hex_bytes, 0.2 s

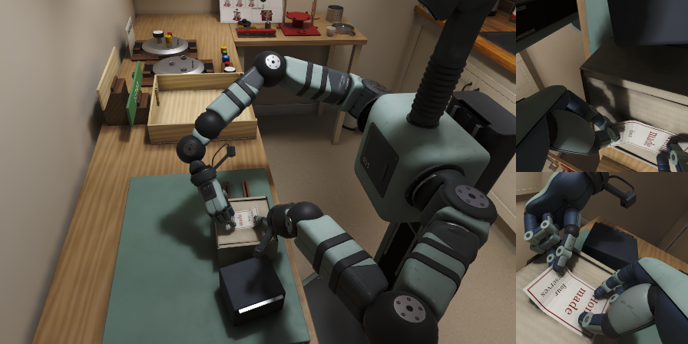R -35 666 582, 44 89 7, 16 0 -99, 14, tips 13 21 105, 13 58 105, 5 37 62, -8 34 56. L 35 662 578, -65 41 64, -69 -67 -27, 0, tips 14 -34 104, 16 -42 105, 6 -38 53, -9 -36 46. Base. Camera 1619, 3 66 75, 100 -5 0

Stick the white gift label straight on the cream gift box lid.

8CF7FE830800800800D70800800800800800800800800800800800800804802803800800800FFF800800800800800800800800800800800800800800800
